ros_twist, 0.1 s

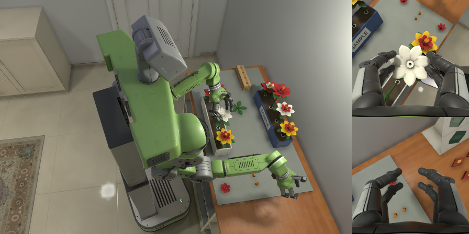R 546 -438 193, 44 -44 -78, -71 -70 -1, 33, tips 18 -25 147, 18 25 147, -18 25 146, -18 -25 146. L 426 35 255, 18 -54 -82, -94 -33 0, 63, tips 18 41 147, 18 -37 147, -18 -44 147, -18 43 147. Base. Camera -101 -500 1314, 22 48 -85, 92 -39 2

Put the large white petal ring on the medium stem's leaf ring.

right_twist: {linear: {x: 0.000, y: 0.000, z: 0.000}, angular: {x: 0.00, y: 0.00, z: 0.00}}
right_gripper: {position: 0.033}
right_thumb: {thumb_x: 0.000, thumb_y: 0.000, thumb_z: 0.000}
right_index: {index_x: 0.000, index_y: 0.000, index_z: 0.000}
right_middle: {middle_x: 0.000, middle_y: 0.000, middle_z: 0.000}
right_ring: {ring_x: 0.000, ring_y: 0.000, ring_z: 0.000}
left_twist: {linear: {x: -0.004, y: 0.000, z: -0.057}, angular: {x: 0.00, y: 0.00, z: 0.00}}
left_gripper: {position: 0.062}
left_thumb: {thumb_x: 0.000, thumb_y: 0.000, thumb_z: 0.000}
left_index: {index_x: 0.000, index_y: 0.000, index_z: 0.000}
left_middle: {middle_x: 0.000, middle_y: 0.000, middle_z: 0.000}
left_ring: {ring_x: 0.000, ring_y: 0.000, ring_z: 0.000}
cmd_vel: {linear: {x: 0.000, y: 0.000}, angular: {z: 0.00}}
